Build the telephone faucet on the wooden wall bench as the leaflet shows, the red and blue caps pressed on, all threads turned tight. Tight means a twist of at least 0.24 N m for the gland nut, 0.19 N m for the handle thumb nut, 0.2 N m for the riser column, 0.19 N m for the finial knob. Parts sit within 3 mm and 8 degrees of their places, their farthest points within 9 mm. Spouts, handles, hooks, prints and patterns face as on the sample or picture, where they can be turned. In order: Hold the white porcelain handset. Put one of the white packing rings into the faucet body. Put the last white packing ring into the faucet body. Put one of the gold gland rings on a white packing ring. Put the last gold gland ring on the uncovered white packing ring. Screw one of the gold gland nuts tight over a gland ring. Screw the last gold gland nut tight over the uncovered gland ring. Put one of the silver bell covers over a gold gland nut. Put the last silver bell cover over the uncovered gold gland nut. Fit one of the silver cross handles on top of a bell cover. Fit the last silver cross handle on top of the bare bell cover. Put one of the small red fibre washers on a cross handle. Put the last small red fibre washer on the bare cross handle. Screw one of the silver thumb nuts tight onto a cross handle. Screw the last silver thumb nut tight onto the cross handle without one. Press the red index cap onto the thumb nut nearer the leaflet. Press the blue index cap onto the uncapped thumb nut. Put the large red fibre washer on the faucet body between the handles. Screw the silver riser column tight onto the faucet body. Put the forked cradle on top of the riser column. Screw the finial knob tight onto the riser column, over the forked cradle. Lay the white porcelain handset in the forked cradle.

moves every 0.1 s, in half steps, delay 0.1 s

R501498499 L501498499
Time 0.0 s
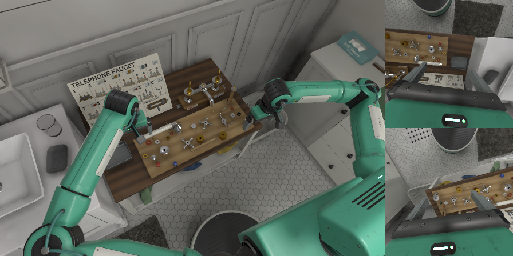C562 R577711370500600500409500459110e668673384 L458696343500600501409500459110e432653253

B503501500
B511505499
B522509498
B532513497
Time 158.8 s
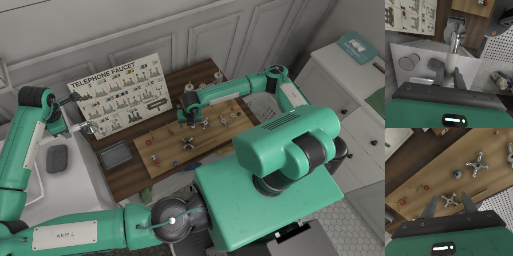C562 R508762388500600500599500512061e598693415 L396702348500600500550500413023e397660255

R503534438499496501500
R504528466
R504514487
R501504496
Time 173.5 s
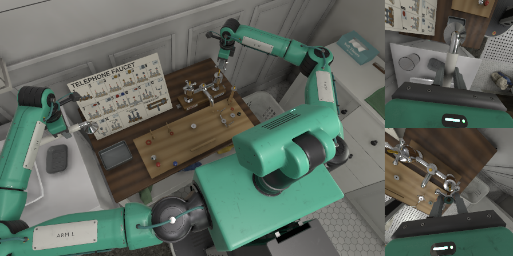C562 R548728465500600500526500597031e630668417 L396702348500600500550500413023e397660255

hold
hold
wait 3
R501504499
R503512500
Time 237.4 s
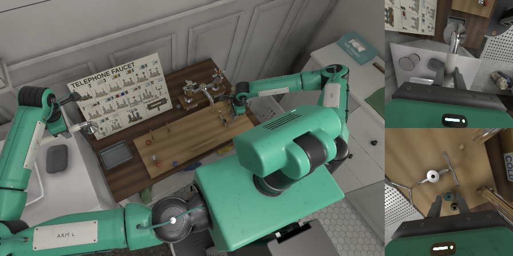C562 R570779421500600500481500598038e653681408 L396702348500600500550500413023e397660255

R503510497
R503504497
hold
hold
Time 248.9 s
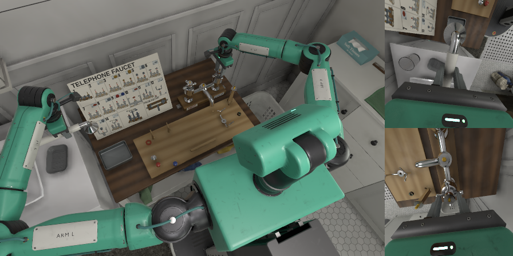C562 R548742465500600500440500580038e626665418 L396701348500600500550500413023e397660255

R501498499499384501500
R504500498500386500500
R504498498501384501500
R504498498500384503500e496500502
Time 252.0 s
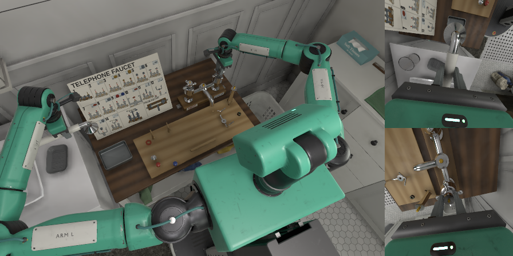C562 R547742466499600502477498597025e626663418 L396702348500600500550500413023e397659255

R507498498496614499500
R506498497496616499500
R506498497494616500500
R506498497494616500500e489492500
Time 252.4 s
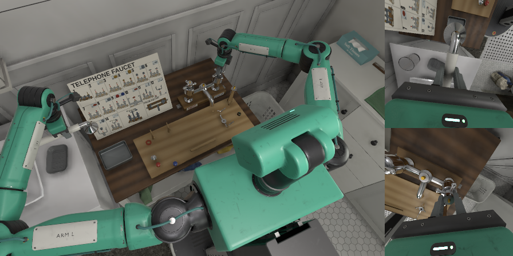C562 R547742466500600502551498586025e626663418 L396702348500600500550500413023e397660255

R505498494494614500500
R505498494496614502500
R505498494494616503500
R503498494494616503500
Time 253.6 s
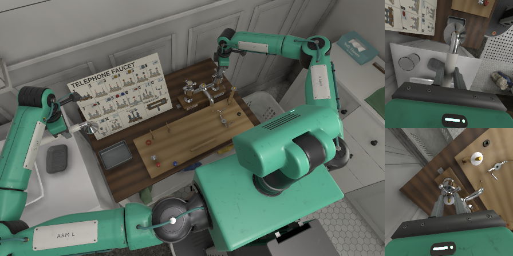C562 R548742466501600500495500400025e623657418 L396702348500600500550500413023e397660255

hold
hold
hold
R500498497501500501512
hold
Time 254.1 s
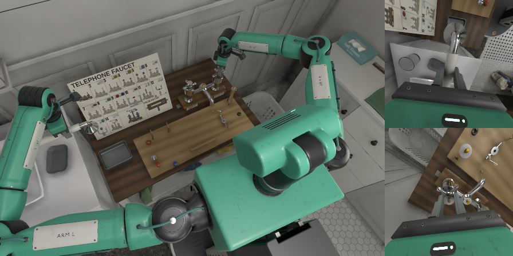C562 R548742466501600500476500403025e623657418 L396701348500600500550500413023e397660255

hold
hold
R504498498500472503500
R504498498500426503500
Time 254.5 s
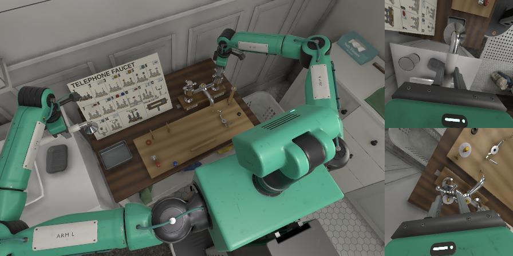C562 R547742466500600500476500403037e623656418 L396702348500600500550500413023e397660255

R504500498501396501500
R503500500501386501500
R503498500500384500500e494506500
R504498498500386500500
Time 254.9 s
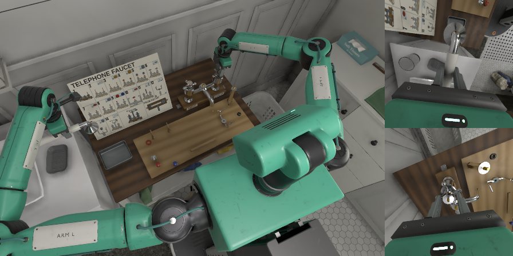C562 R547742466499600500545500411037e624659418 L396702348500600500550500413023e397660255

R503496500501384501500
R504498498501384501500
R504498498501386501500
R503498500500386503500
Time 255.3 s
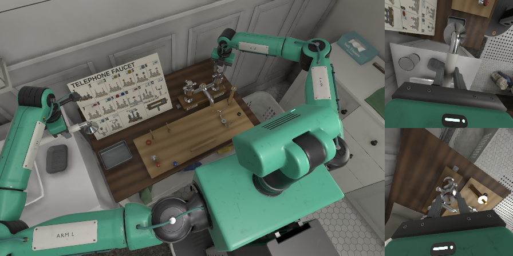C562 R547742466500600500598500478037e625660418 L396702348500600500550500413023e397660255

R503500500500384503500e493504502
R504500498501386501500
R503496497501386501500
R503498497500384500500
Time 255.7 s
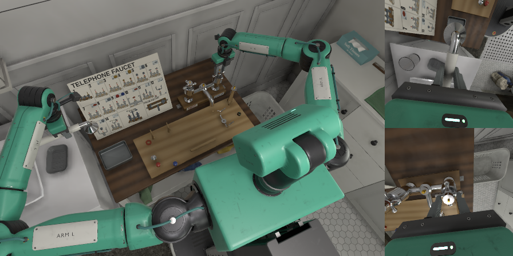C562 R547742466500600500579500561037e625661418 L396702348500600500550500413023e397660255

R503498500501384501500
R503498500501384501500
R504498498501384501500
R503498497500384500500
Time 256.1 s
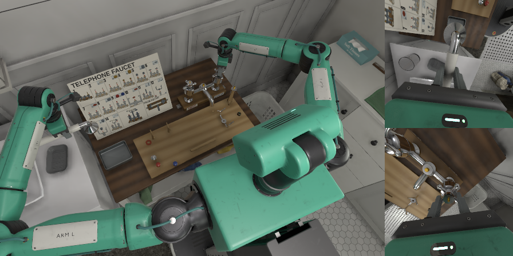C562 R548742466500600500503500600037e626663418 L396702348500600500550500413023e397660255

R503500497500386500500e490504502
R501498499499384501500
R503498500500386503500
R503500500501384501500
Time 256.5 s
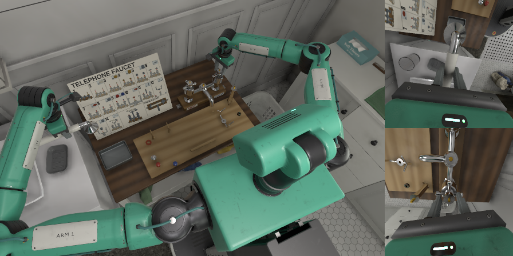C562 R547742466500600500424500565037e626664418 L396701348500600500550500413023e397660255

R503498500501384501500
R503498497500384500500e493502502
R504498498500386500500
R501496499501386501500
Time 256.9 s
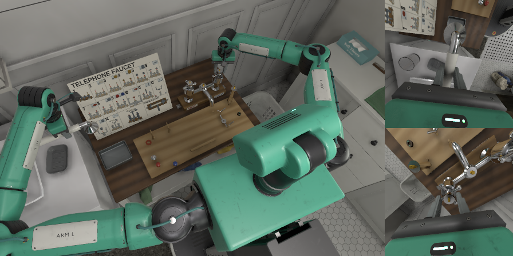C562 R548742466500600500402500482037e627665418 L396702348500600500550500413023e397660255

R503498500501412501500
R504500498500458500500
hold
hold
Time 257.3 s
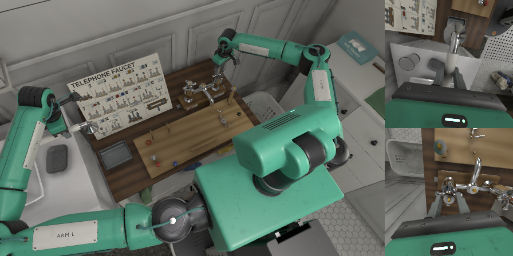C562 R547742466500600500430500428037e627666418 L396701348500600500550500413023e397660255

R503498497500500500462
hold
hold
hold
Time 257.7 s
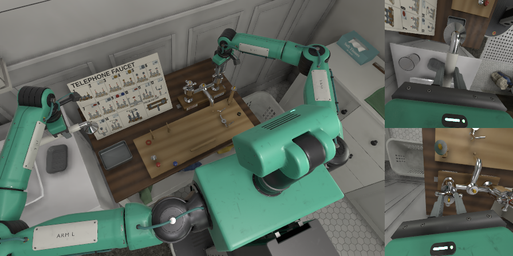C562 R547742466500600500431500428026e627666418 L396702348500600500550500413023e397660255

R503498500500508500500
R503498500500550500500
R503498500500594500500e493492502
R504498498499612499500
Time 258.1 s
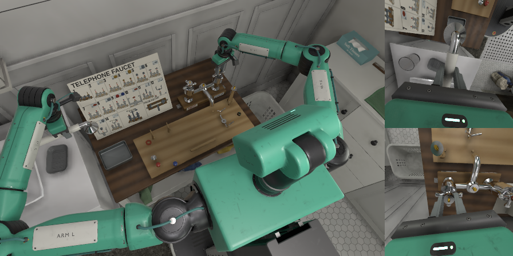C562 R547742466500600500414500449026e626665418 L396701348500600500550500413023e397660255

R504498498499614499500
R504498498499614499500
R504498498499614499500
R504498498499616499500
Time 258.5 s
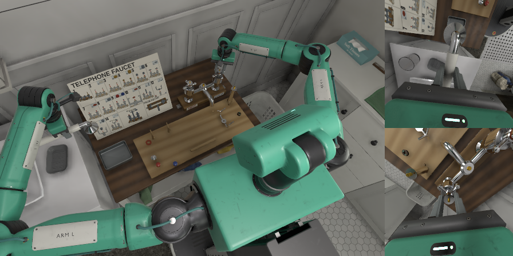C562 R547742466500600501403499522026e627665418 L396702348500600500550500413023e397660255

R504498498499614499500e489496500
R504498498499614499500
R504498498496616499500
R503498497496616499500
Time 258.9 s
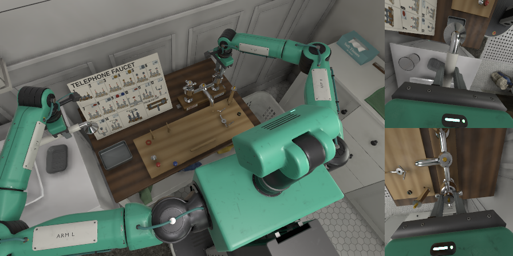C562 R547742466500600501455499589026e626664418 L396702348500600500550500413023e397660255

R503498497496616499500e489494500
R503498497497616500500
R503498497497616500500
R503498497497616500500
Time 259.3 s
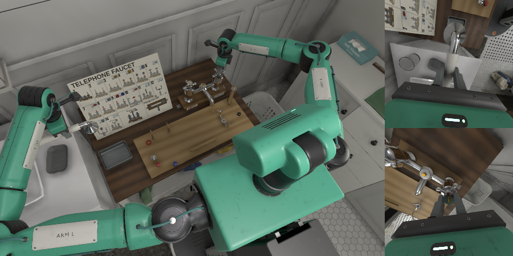C562 R547742466500600502551499586026e626662418 L396702348500600500550500413023e397660255

R504500496496616502500e490496502
R504500496496616502500
R504500496496616502500
R503500497496616502500
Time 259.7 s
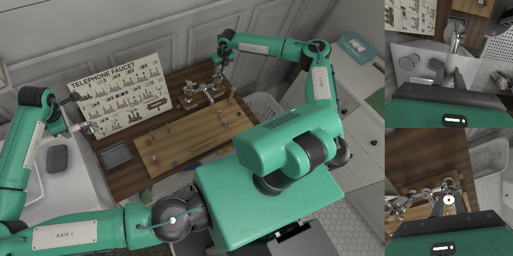C562 R547742466501600501597499525026e625661418 L396702348500600500550500413023e397660255

R503500497496614502500
R501500496499614501500e492494500
R501500496499614501500
R501500496499614501500
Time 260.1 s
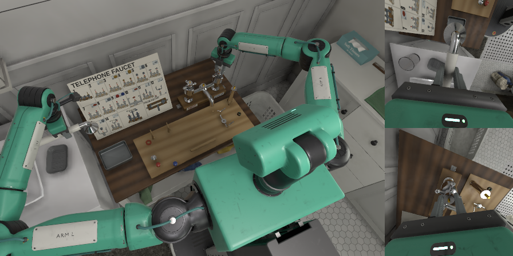C562 R547742466501600501581500441026e624659418 L396702348500600500550500413023e397660255

R501500496499616501500
R501500496499616501500e487492502
R501500496499606501500
R501500496499566501500
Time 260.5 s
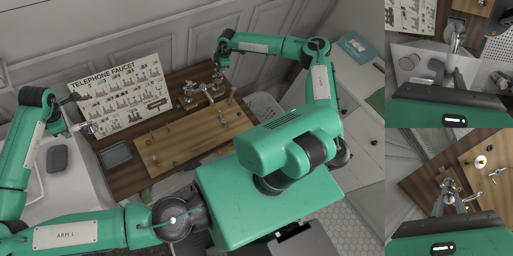C562 R548742466500600501495501400026e623657418 L396701348500600500550500413023e397660255

R501500496499522501500
hold
hold
R501500496499500501511
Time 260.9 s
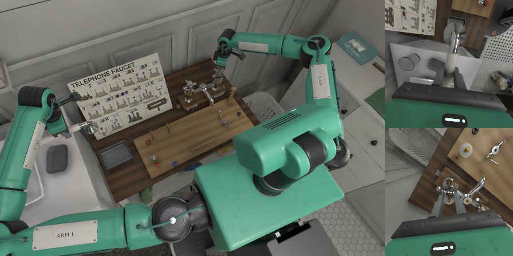C562 R548742466500600500476501403026e623656418 L396702348500600500550500413023e397660255

hold
hold
hold
R503498500500472500500
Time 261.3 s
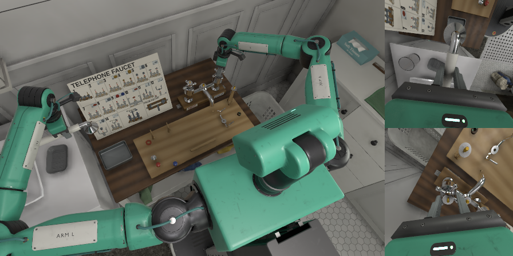C562 R547742465500600500476500403037e623657418 L396702348500600500550500413023e397660255

R503498500501426501500
R503498500500396503500
R504498498501386501500
R504498498501384501500
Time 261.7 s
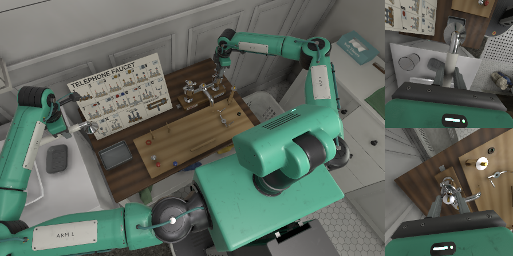C562 R547742466500600500544500410037e624659418 L396702348500600500550500413023e397660255

R504498498500384500500e493508502
R503498500501384501500
R501498499500384503500
R504498498500384503500
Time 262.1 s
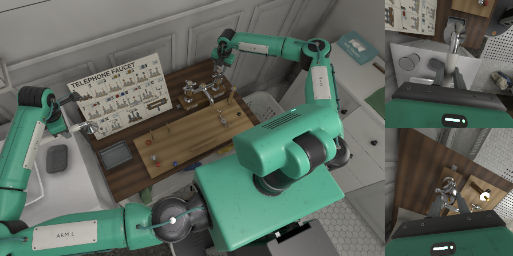C562 R547742466500600500594500467037e625660418 L396702348500600500550500413023e397660255

R504498498501384501500
R504500498501386501500e493506502
R503498500501386501500
R501496499501386501500
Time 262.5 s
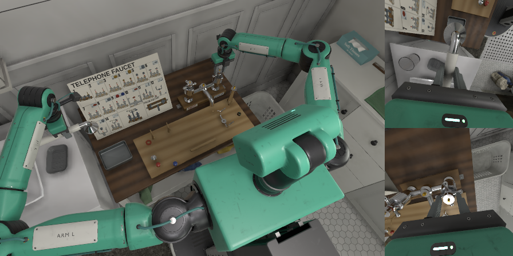C562 R547742466500600500585500553037e625662418 L396702348500600500550500413023e397660255

R503498497500386500500
R504498498499384501500
R503498500500384503500e497506500
R503500500501384501500
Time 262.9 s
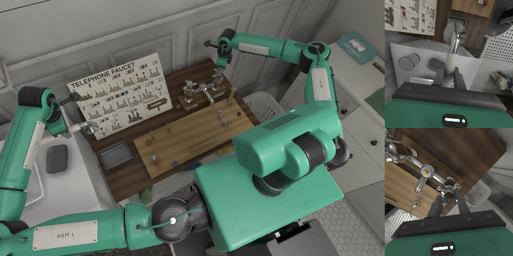C562 R547742466500600500502500600037e626663418 L396702348500600500550500413023e397660255

R503498497501386501500
R503498497499384501500
R504498498500386500500
R503498500501386501500e494504503
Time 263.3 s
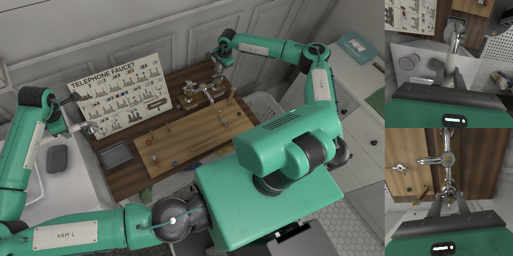C562 R547742466500600500424500565037e626665418 L396702348500600500550500413023e397660255

R501498499500384503500
R501498499499384501500
R504500498500384500500
R504500498501386501500e497502500
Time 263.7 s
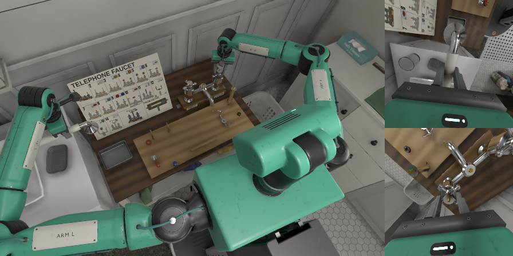C562 R547742466500600500402500482037e626666418 L396702348500600500550500413023e397660255

R504498498501386501500
R503496500501412501500
R501498499500458500500
hold
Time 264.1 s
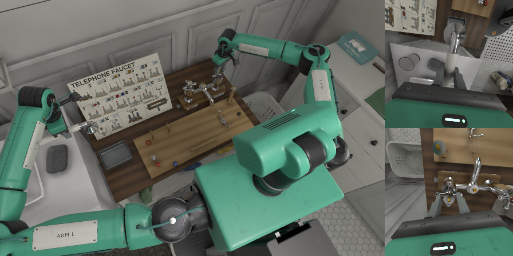C562 R547742466500600500430500429037e627666418 L396702348500600500550500413023e397660255

hold
hold
R504498498500502500463
hold
hold
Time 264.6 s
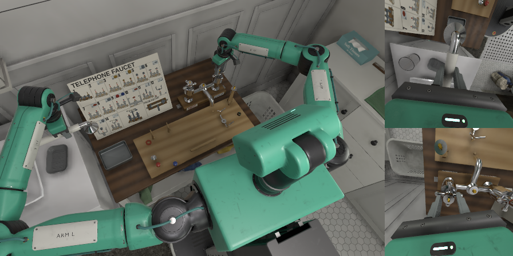C562 R547742466500600500431500428033e626666418 L396702348500600500550500413023e397660255

hold
R503498497500524500500
R504500498500570500500
R504500498500602500500
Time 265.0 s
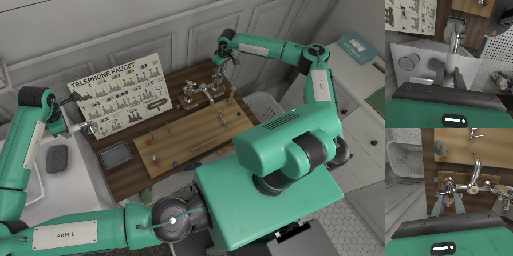C562 R547742466500600500426500433025e626666418 L396702348500600500550500413023e397660255

R504500498500610500500e493496502
R504500498500612500500
R504500498500612500500
R504500498499610499500
